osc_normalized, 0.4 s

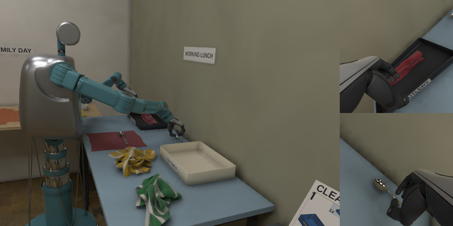R 678 -202 28, 7 0 -100, 100 -4 7, 5, tips 17 33 106, 18 62 107, 6 43 74. L 505 231 134, 0 0 -100, -100 0 0, 46, tips 15 -16 124, 21 -78 126, 4 -77 125. Base. Camera 29 -1568 551, 39 89 -24, 92 -39 5

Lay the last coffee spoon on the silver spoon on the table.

[0.049, 0.002, -0.025, 0.000, 0.000, 0.000, 0.90, 0.000, 0.000, 0.000, 0.000, 0.000, 0.000, 0.000, 0.000, 0.000, 0.000, 0.000, 0.000, 0.000, 0.000, 0.000, 0.04, 0.000, 0.000, 0.000, 0.000, 0.000, 0.000, 0.000, 0.000, 0.000, 0.000, 0.000, 0.000]
